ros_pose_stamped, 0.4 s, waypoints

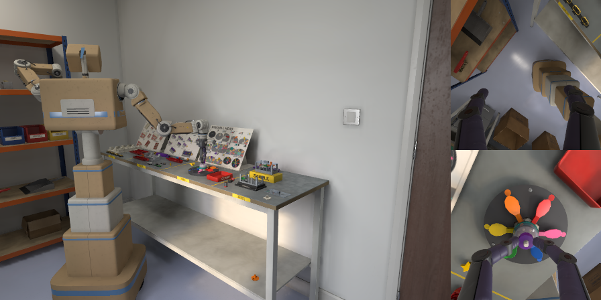R 28 -703 77, 0 0 -100, -98 19 0, 21, tips 0 -19 146, 0 19 146. L 335 350 381, 0 0 -100, 0 -100 0, 126, tips 0 75 146, 0 -74 147. Base. Camera -1812 -838 501, 98 0 -19, -1 -100 -1
right_pose: {position: {x: 0.0279, y: -0.7026, z: 0.0766}, orientation: {x: 0.637, y: -0.771, z: 0.002, w: 0.001}}
right_gripper: {position: 0.0212}
right_thumb: {thumb_x: 0.0000, thumb_y: -0.0190, thumb_z: 0.1455}
right_index: {index_x: 0.0000, index_y: 0.0188, index_z: 0.1462}
left_pose: {position: {x: 0.3347, y: 0.3497, z: 0.3810}, orientation: {x: -1.000, y: 0.000, z: 0.001, w: 0.001}}
left_gripper: {position: 0.1261}
left_thumb: {thumb_x: 0.0000, thumb_y: 0.0745, thumb_z: 0.1460}
left_index: {index_x: 0.0000, index_y: -0.0740, index_z: 0.1466}
base: {forward: 0.0000, left: 0.0000, turn_left: 0.000}

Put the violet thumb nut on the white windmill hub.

right_pose: {position: {x: 0.0278, y: -0.7024, z: 0.0760}, orientation: {x: 0.215, y: -0.977, z: 0.002, w: 0.002}}
right_gripper: {position: 0.0062}
right_thumb: {thumb_x: 0.0000, thumb_y: -0.0047, thumb_z: 0.1397}
right_index: {index_x: 0.0000, index_y: -0.0031, index_z: 0.1373}
left_pose: {position: {x: 0.3347, y: 0.3494, z: 0.3811}, orientation: {x: -1.000, y: 0.000, z: 0.001, w: 0.001}}
base: {forward: 0.0002, left: 0.0001, turn_left: 0.000}
